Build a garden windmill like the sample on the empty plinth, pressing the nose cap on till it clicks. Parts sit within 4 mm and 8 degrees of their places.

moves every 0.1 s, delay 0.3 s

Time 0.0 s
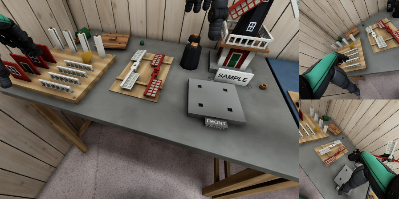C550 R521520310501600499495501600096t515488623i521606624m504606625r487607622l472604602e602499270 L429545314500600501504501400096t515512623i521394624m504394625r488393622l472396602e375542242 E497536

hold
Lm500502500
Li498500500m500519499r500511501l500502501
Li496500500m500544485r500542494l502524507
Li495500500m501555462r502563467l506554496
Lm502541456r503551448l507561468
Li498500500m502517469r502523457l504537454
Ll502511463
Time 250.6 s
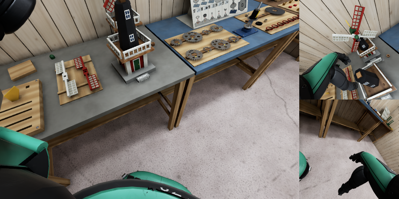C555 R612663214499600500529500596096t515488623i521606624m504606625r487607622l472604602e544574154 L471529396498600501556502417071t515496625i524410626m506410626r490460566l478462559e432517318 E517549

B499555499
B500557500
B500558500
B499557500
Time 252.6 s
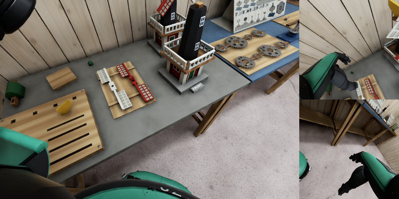C555 R612662214500600500529500596096t515488623i521606624m504606625r487607622l472604602e546574154 L471529396498600501556501417071t515496625i524410626m506410626r490460566l478462559e434517317 E517549

E529463
E544444
E545444
E531461
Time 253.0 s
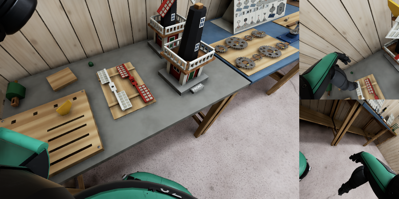C554 R612663213500600500530500595096t515488623i521606624m504606625r487607622l472604602e545574153 L473530396498600501555502416071t515496625i524410626m506410626r490460566l478462559e434518318 E518548

hold
hold
hold
hold
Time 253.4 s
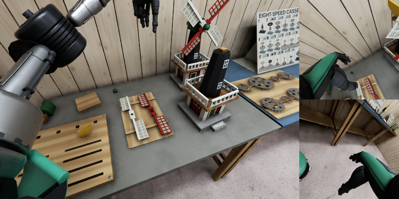C542 R608667193500600500544500590096t515488623i521606624m504606625r487607622l472604602e532578145 L498533396498600501541502409071t515496625i524410626m506410626r490460566l478462559e449521325 E527537

hold
hold
L492496499500499500500
L482494498500498500500
L468499496500495500500
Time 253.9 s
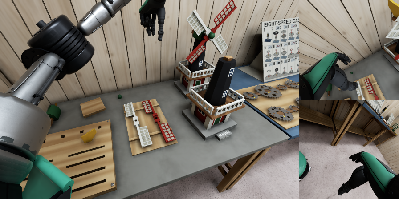C540 R606668189500600500548500588096t515488623i521606624m504606625r487607622l472604602e529579144 L504534396498600501538502408071t515496625i524410626m506410626r490460566l478462559e452522326 E529534

L458507494500492500500
L451514494500489500500
L449517494500486500500
L448520494499485500500
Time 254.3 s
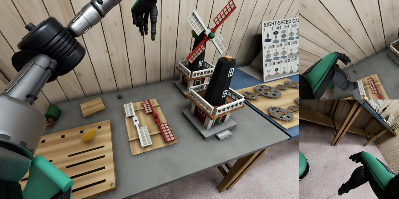C540 R606668189500600500548500588096t515488623i521606624m504606625r487607622l472604602e529579144 L494534395498600501543502410071t515496625i524410626m506410626r490460566l479462559e446523326 E529534

L449521494499485499500e463510490
L450523494500485500500
L449523493500485500500
L450523493499485500500
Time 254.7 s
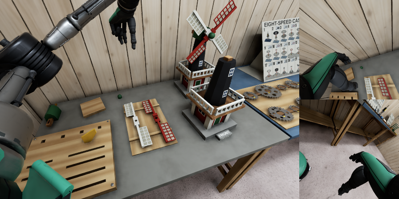C540 R606668189500600500548500588096t515488623i521606624m504606625r487607622l472604602e529579144 L473541392499600501560502420071t515496625i524410626m506410626r490460566l479462559e430529324 E529534

L450524494499485500500
L451525494500485500500
L451525494500485500500
L451525494500485500500
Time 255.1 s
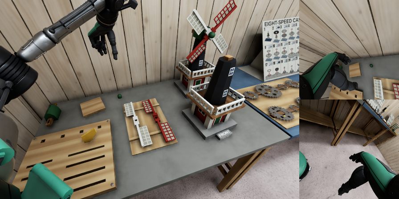C540 R606667189500600500548500588096t515488623i521606624m504606625r487607622l472604602e529579143 L452551389499600501576501435071t515496625i524410626m506410626r490460566l479462559e415533318 E529534

L451525494499485500500
L451526494499485500500
L451527494500485500500
L452527494500485500500
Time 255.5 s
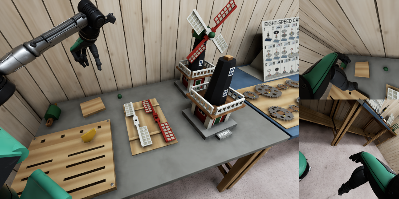C540 R606667189500600500548500588096t515488623i521606624m504606625r487607622l472604602e529579143 L431562387500600501588501453071t515496625i524410626m506410626r490460566l479462559e404537311 E529534

L452527494500485500500
L453527494500485500500
L453528494501486500500
L453529494501486500500
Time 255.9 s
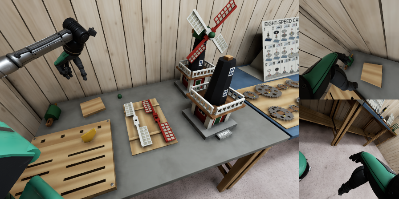C540 R606667189500600500548500588096t515488623i521606624m504606625r487607622l472604602e529579143 L413572384500600500596500471071t515496625i524410626m506410626r490460566l479462559e396538303 E529534

L453529494500485500500
L454530494500485500500
L455531494500485500500
L456532494500485500500
